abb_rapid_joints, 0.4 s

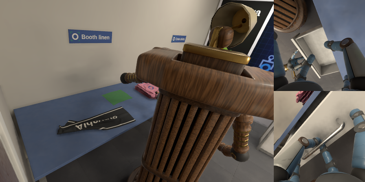R joints 88 27 -123 76 131 -42 61, 555 -27 704, 39 90 -17, -7 -16 -98, 0, tips 0 -7 178, 116 0 177, 1 3 178, -116 0 177. L joints 66 65 -103 133 62 -98 -22, 470 220 939, 0 0 -100, 1 100 0, 46, tips 0 33 179, 146 0 157, 0 -33 178, -146 0 157. Torso joints 407. Base. Camera -805 69 1703, 83 30 -47, 40 -90 14
T_ROB_R: MoveAbsJ [88.3,26.7,-123.1,76.2,130.9,-42.0,60.6], vmax, fine, tool0;
T_ROB_R: g_MoveTo 0.0;
T_ROB_R: Set_thumb [0.0,-7.3,178.2];
T_ROB_R: Set_index [115.8,0.0,177.0];
T_ROB_R: Set_middle [0.7,2.6,178.2];
T_ROB_R: Set_ring [-115.6,0.0,176.9];
T_ROB_L: MoveAbsJ [65.5,64.7,-103.4,133.1,62.4,-98.1,-21.9], vmax, fine, tool0;
T_ROB_L: g_MoveTo 46.2;
T_ROB_L: Set_thumb [0.0,32.8,178.7];
T_ROB_L: Set_index [146.1,0.0,157.4];
T_ROB_L: Set_middle [0.0,-33.0,178.4];
T_ROB_L: Set_ring [-145.7,0.0,157.3];
Set_torso [406.6];
Set_base [0.0,0.0,0.0];

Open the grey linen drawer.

T_ROB_R: MoveAbsJ [90.1,27.7,-124.1,76.5,131.4,-43.4,60.2], vmax, fine, tool0;
T_ROB_R: Set_thumb [0.0,23.0,154.3];
T_ROB_R: Set_index [115.4,0.0,177.2];
T_ROB_R: Set_middle [-0.1,-39.7,140.5];
T_ROB_R: Set_ring [-116.2,0.0,177.0];
T_ROB_L: g_MoveTo 46.4;
T_ROB_L: Set_thumb [0.0,33.6,178.8];
T_ROB_L: Set_index [146.0,0.0,158.2];
T_ROB_L: Set_middle [-0.2,-33.6,179.0];
T_ROB_L: Set_ring [-145.5,0.0,157.7];
